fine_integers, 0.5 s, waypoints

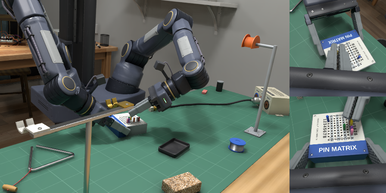R 459 -157 25, 11 81 -57, 99 -14 0, 100. L 493 -127 73, -46 -66 -60, -83 56 1, 3. Camera 1162 -659 410, -72 62 -32, 62 78 10
45937,-15746,2498,-17693,-15403,-9261,9976,49281,-12694,7260,10574,-19972,5243,314

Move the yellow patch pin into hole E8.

45927,-15769,2312,-17730,-15418,-9246,8973,47440,-13299,8245,10564,-19951,5246,0
